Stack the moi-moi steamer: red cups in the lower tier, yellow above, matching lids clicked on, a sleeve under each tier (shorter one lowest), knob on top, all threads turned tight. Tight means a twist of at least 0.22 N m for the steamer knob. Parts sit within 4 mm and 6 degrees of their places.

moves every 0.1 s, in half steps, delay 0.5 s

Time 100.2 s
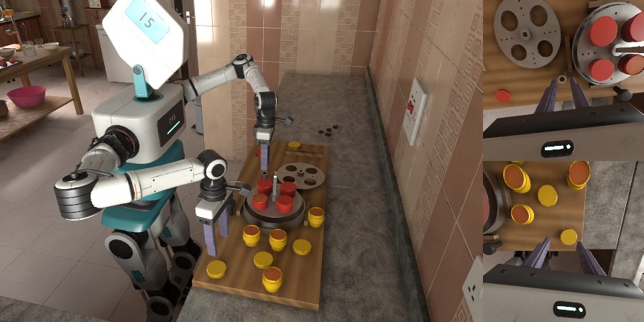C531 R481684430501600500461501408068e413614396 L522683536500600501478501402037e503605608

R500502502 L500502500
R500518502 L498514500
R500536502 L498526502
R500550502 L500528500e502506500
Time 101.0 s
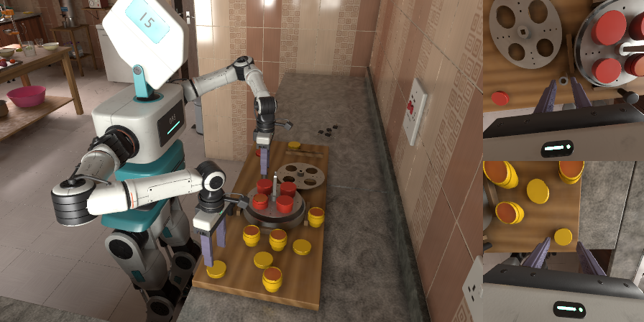C531 R480690428499600500461500408068e414615396 L521688536500600501478501402037e504608608

R500512500
R500504500
hold
R500500500500500500460
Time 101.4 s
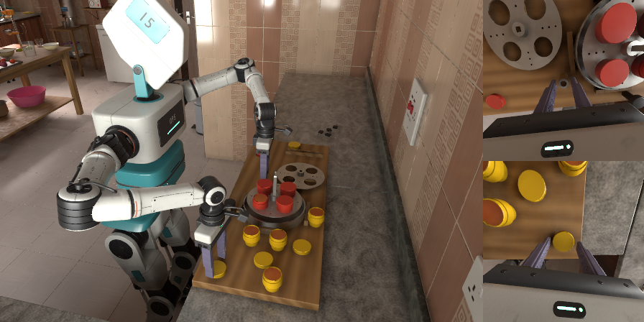C531 R480701428500600500461500408068e415618395 L521692536500600501478501402037e504608607

R500500500500500500460
R500500500500500500460
R500500500500500500460
R500500500500500500490
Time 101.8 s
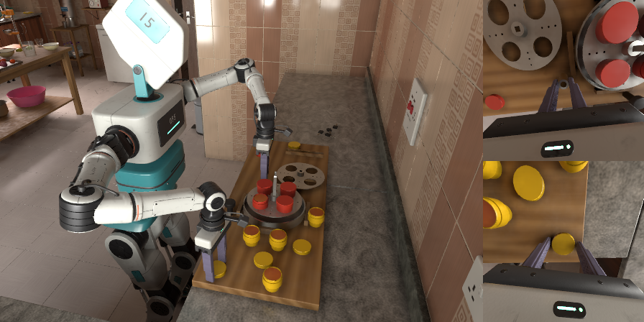C531 R480704428500600500461500408068e415619395 L521692536500600501478501402025e504608607

R500500500500500500490
R500500500500500500490
hold
L500498500
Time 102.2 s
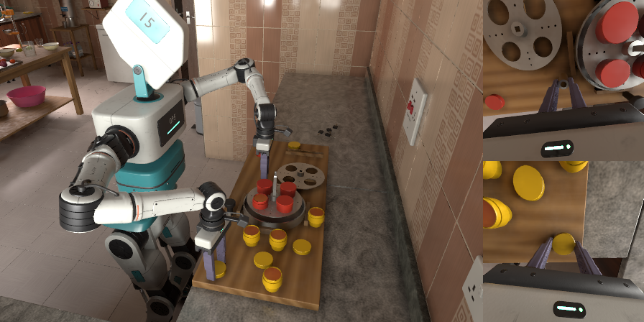C531 R480704428500600500461500408057e415619395 L522692536500600501478501402025e504608607

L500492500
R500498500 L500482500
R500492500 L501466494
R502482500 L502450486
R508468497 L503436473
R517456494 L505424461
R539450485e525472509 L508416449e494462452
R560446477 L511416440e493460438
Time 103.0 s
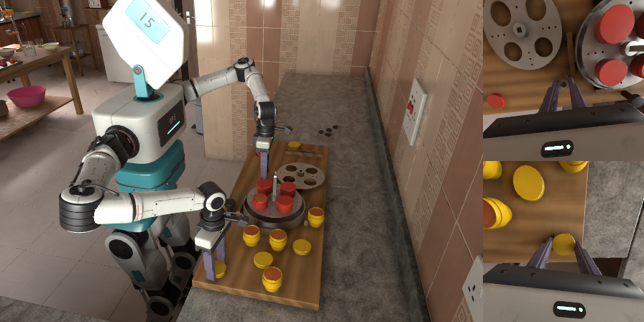C531 R480703428500600500461500408057e415618395 L522688536500600500478500402025e504607607

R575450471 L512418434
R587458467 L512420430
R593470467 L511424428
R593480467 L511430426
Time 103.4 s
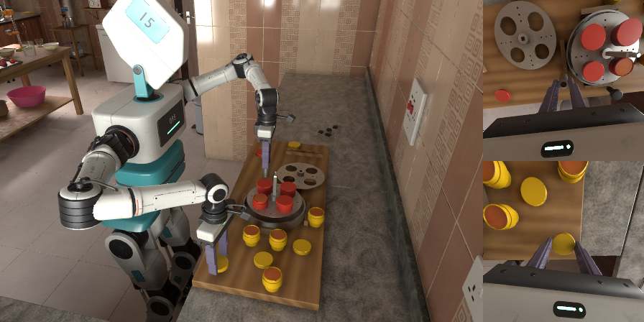C531 R485694427500600500461500408058e417615396 L523672528500600501478501402025e503600599

R583496470 L511446428
R569510474 L510464434
R548520480e541506523 L508488453
R529522488 L506506469
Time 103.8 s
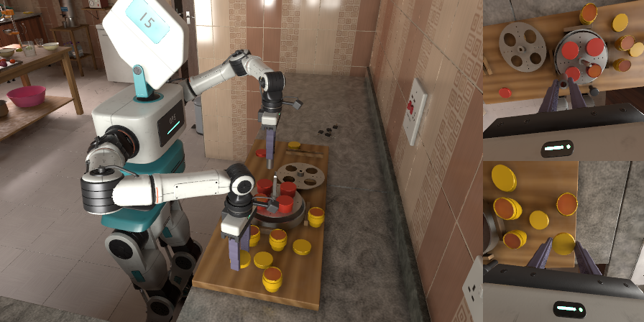C531 R504685420499600501461500408057e431610402 L525654512500600501478501402025e501594582

R511514495 L504510485
hold
hold
hold
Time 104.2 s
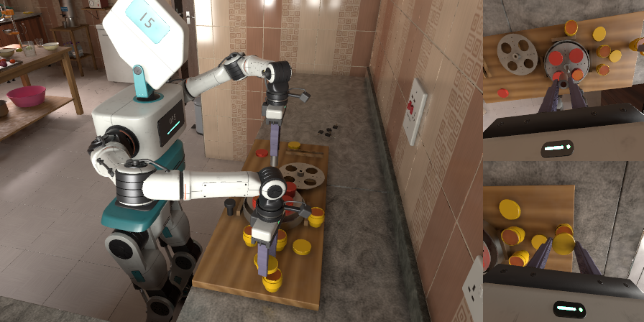C531 R519686414499600501461500408057e444611409 L527646498500600501478501403025e496593565

L500506500
L502514498
L502518500
L500520500
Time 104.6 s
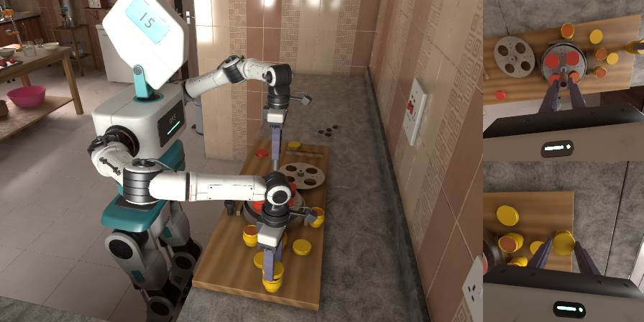C531 R520687414500600500461500408057e446612409 L528647497500600501478501402025e496594563

L500520500
L500522500
L500522500
L500522500
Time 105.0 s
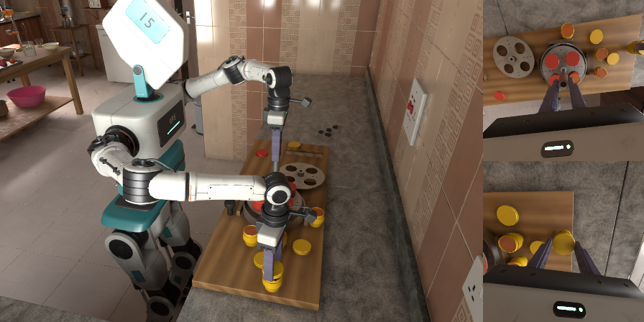C531 R520687414500600500461500408057e446612409 L528650496500600501478501402025e497595563

L500524500
L500530500e505506505
L498542500e507510507
L500552500e511520509
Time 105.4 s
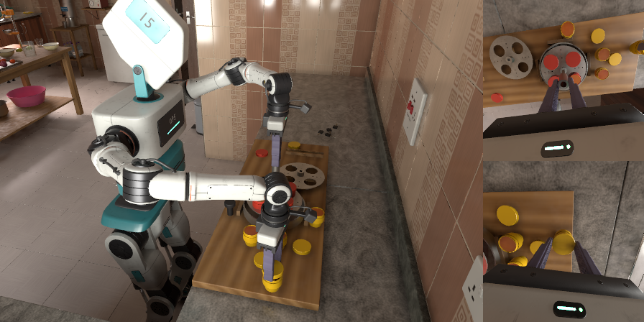C531 R520687414500600500461500408057e446612409 L528654496500600501478501402025e498597564

L500552500e511522507
L500546500e509518505
L500534500e506514503
L500524500e504510502
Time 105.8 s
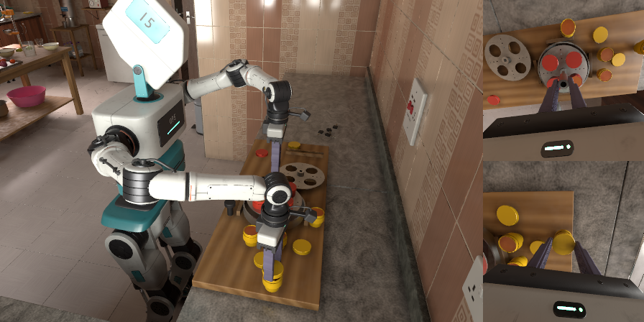C531 R520687414500600500461500408057e446612409 L528662496500600501478501402025e500599565

L500514500
L500508500500500500514
hold
hold
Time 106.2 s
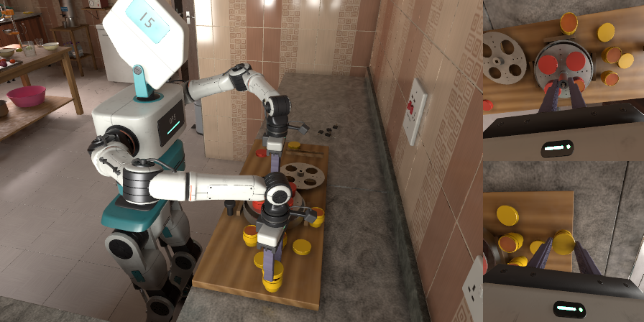C531 R520687414500600500461500408057e446612409 L528672496500600501478501402025e502603566

hold
hold
hold
L500498500
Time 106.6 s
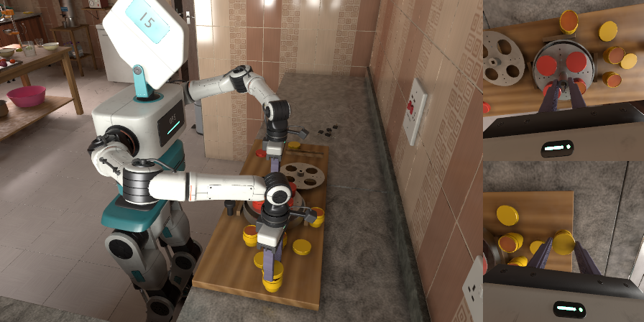C531 R520687414500600500461500408057e446612409 L528674496500600501478501402025e502604567

L500492500
L500482500
L500466500
L498450502
L497436512
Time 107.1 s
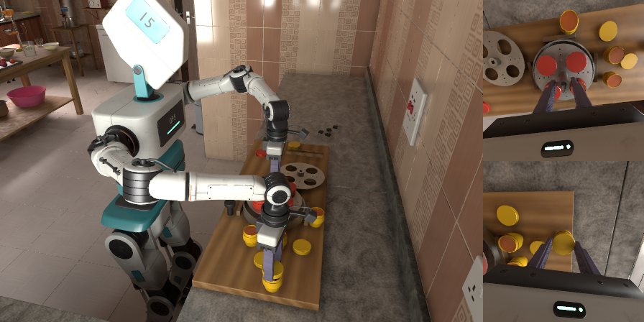C531 R520687414500600500461500408057e446612409 L528674496500600501478501402039e502604567

L498430532
L498450565
L495476591
L494498603500500502500e505486606
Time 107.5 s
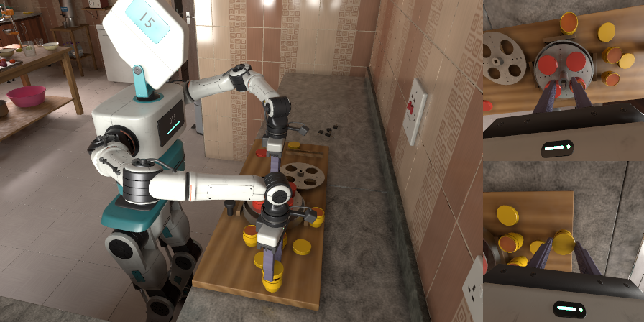C531 R520687414500600500461500408057e446612409 L528668497500600501478501402039e501601567

L495510605e501496607
L495518605e497506605
L494524603500500502530e490512602
L494528603e486516598
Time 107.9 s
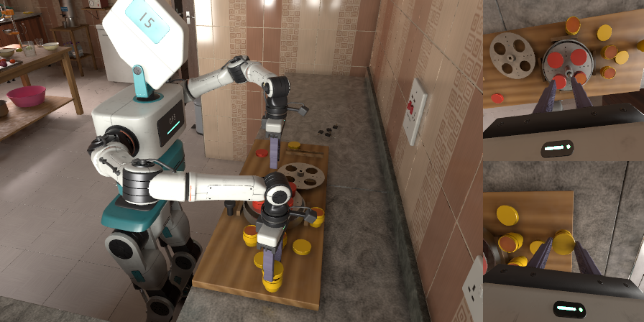C531 R520688414500600500461500408057e446612409 L527656507501600500478501402039e501595580

L494530603e481520593
L494532601
L492534600
L494536599
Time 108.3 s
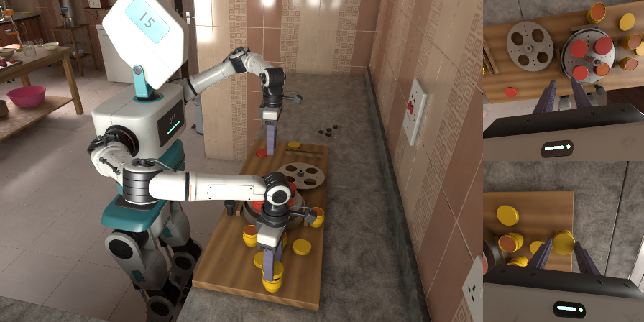C531 R520688414500600500461500408057e446612409 L526659530500600500478500403039e500596604

L494536599
L494538597e455532574
L493542595e452534568
R500500500 L495542595e447536565
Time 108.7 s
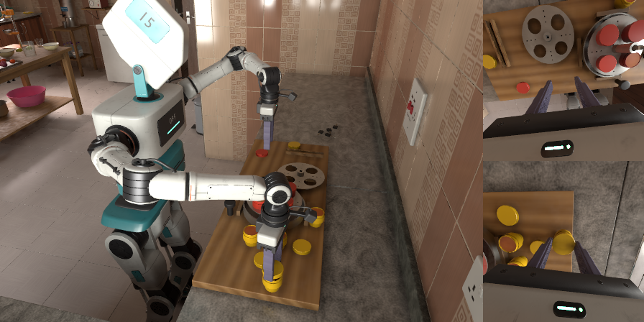C531 R520687414500600500461500408057e446612409 L525665553500600499478499403069e495601625

L495544593
L496542581
L494540567
L498532547
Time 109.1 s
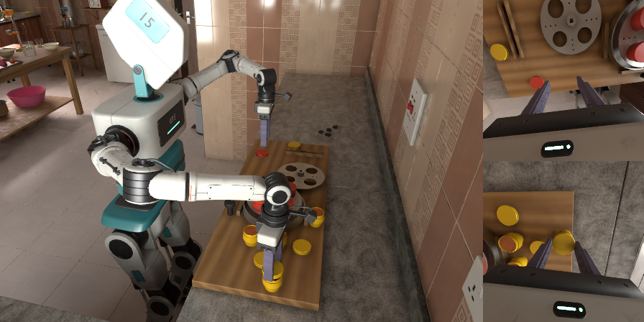C531 R520688414500600500461500408057e446612409 L523674574500600499478499403069e485610642

L498522531
L500512514
hold
L500500500
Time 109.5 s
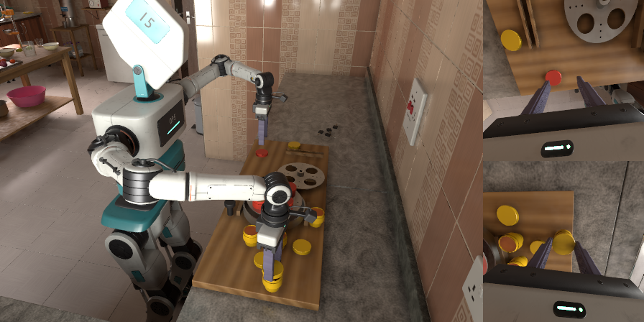C531 R520687414500600500461500408057e446612409 L522683594499600499478499403069e474618653

hold
L500502500
L502516502500498500500
L502534502
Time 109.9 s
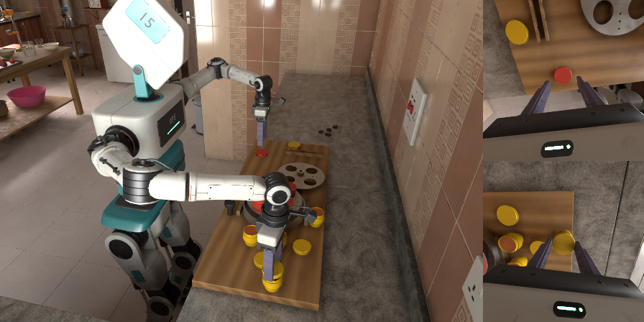C531 R520687414500600500461500408057e446612409 L522688599499600500478500403069e471620654

L502550502
L500556500
L500546500
L500534500
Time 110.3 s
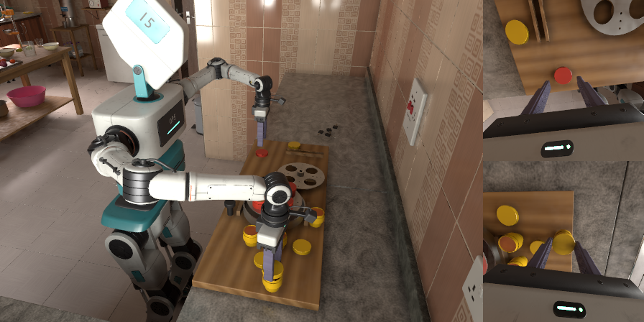C531 R520687414500600500461500408057e446612409 L522689599499600500478500402069e471620654

L500522500
L500512500
hold
hold
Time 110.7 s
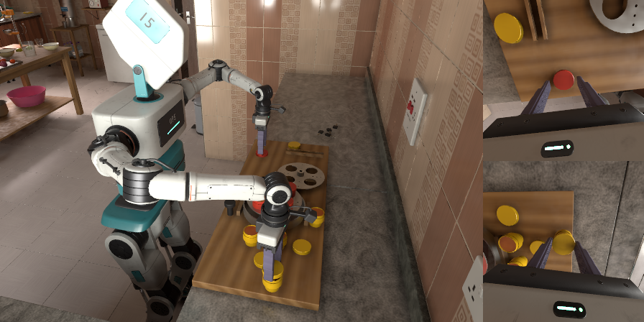C531 R520688414500600500461500408057e446612409 L522700599499600500479500402069e472623654

L500500500500500498460
L500500500500500500460
L500500500500500500460
L500500500500500500460
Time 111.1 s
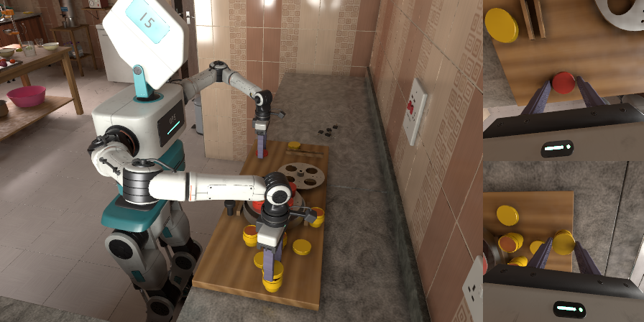C531 R520688414500600500461500408057e446612409 L522703600499600500479500402069e472623654

L500500500500500500490
L500500500500500500490
L500498500500500500490
L500492500
